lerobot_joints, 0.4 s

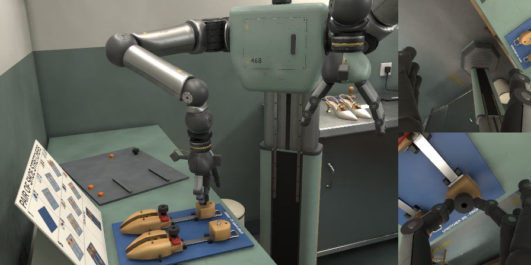R joints 88 29 -113 114 -69 -8 -17, 405 -123 928, -6 -1 -100, -98 -17 6, 23, tips 0 -22 144, 23 80 144, 0 19 146, -23 81 144. L joints 138 40 -130 111 -73 31 -118, 498 256 1207, 0 0 -100, 0 -100 0, 126, tips 0 76 145, 23 -74 147, 0 -74 147, -23 -74 147. Torso joints 852. Base. Camera 1325 354 1429, -85 -45 -29, -45 89 -4
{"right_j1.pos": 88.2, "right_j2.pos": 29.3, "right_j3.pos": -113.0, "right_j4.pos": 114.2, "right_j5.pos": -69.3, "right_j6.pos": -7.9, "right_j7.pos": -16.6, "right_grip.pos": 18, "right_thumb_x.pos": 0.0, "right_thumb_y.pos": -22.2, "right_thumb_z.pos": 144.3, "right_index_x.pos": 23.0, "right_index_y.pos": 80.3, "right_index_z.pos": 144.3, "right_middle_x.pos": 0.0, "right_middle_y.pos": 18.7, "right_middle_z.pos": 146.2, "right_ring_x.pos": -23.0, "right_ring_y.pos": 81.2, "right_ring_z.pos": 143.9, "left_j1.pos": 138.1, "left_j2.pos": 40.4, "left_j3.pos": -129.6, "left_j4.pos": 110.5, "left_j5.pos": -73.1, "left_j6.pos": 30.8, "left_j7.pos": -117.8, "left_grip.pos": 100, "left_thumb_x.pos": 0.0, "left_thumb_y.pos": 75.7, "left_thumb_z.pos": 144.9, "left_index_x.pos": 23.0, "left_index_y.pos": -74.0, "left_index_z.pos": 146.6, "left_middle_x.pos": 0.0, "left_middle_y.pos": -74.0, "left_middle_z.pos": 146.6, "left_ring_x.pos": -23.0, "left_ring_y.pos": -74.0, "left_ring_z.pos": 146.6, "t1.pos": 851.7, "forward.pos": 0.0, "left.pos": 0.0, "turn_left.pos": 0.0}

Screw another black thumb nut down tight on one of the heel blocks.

{"right_j1.pos": 83.0, "right_j2.pos": 33.6, "right_j3.pos": -106.8, "right_j4.pos": 115.2, "right_j5.pos": -71.4, "right_j6.pos": -11.5, "right_j7.pos": 34.8, "right_grip.pos": 7, "right_thumb_x.pos": 0.0, "right_thumb_y.pos": -2.8, "right_thumb_z.pos": 136.6, "right_index_x.pos": 23.0, "right_index_y.pos": 79.3, "right_index_z.pos": 144.9, "right_middle_x.pos": 0.0, "right_middle_y.pos": -11.6, "right_middle_z.pos": 131.5, "right_ring_x.pos": -23.0, "right_ring_y.pos": 79.0, "right_ring_z.pos": 145.0, "left_j1.pos": 138.0, "left_j2.pos": 40.4, "left_j3.pos": -129.6, "left_j4.pos": 110.6, "left_j5.pos": -73.0, "left_j6.pos": 30.6, "left_j7.pos": -117.7, "left_grip.pos": 100, "left_thumb_x.pos": 0.0, "left_thumb_y.pos": 75.7, "left_thumb_z.pos": 144.9, "left_index_x.pos": 23.0, "left_index_y.pos": -74.0, "left_index_z.pos": 146.6, "left_middle_x.pos": 0.0, "left_middle_y.pos": -74.0, "left_middle_z.pos": 146.6, "left_ring_x.pos": -23.0, "left_ring_y.pos": -74.0, "left_ring_z.pos": 146.6, "t1.pos": 853.8, "forward.pos": 0.1, "left.pos": 0.1, "turn_left.pos": 0.0}
